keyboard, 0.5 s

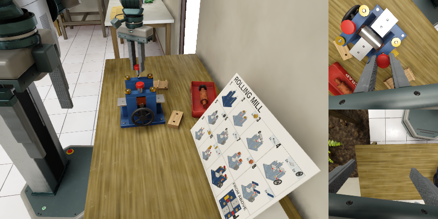R -219 285 316, 0 100 0, 2 0 100, 128. L -108 408 796, 0 100 0, -87 0 49, 28. Base. Camera 1424, 0 62 79, 100 0 0

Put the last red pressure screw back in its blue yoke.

L> f9 x10
